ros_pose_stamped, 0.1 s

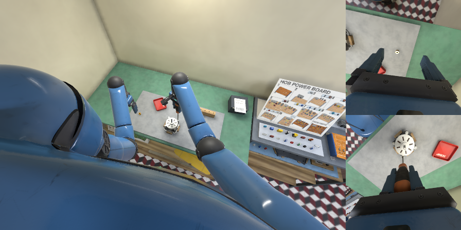R 499 188 222, 0 -1 -100, 32 95 -1, 30. L 400 480 165, 0 0 -100, -10 99 0, 94. Base. Head 25 60. Camera 89 28 912, 45 21 -87, 43 -90 0
right_pose: {position: {x: 0.4988, y: 0.1884, z: 0.2222}, orientation: {x: -0.162, y: -0.987, z: 0.003, w: 0.000}}
right_gripper: {position: 0.0302}
left_pose: {position: {x: 0.3996, y: 0.4801, z: 0.1646}, orientation: {x: 0.051, y: -0.999, z: -0.001, w: 0.000}}
left_gripper: {position: 0.0940}
base: {forward: 0.0000, left: 0.0000, turn_left: 0.000}
head: {pan: 0.441, tilt: 1.053}

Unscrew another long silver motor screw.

right_pose: {position: {x: 0.4975, y: 0.1868, z: 0.2189}, orientation: {x: 0.090, y: -0.996, z: 0.003, w: 0.000}}
right_gripper: {position: 0.0245}
left_pose: {position: {x: 0.4002, y: 0.4803, z: 0.1643}, orientation: {x: 0.051, y: -0.999, z: 0.000, w: 0.001}}
base: {forward: 0.0001, left: 0.0000, turn_left: 0.000}
head: {pan: 0.438, tilt: 1.053}
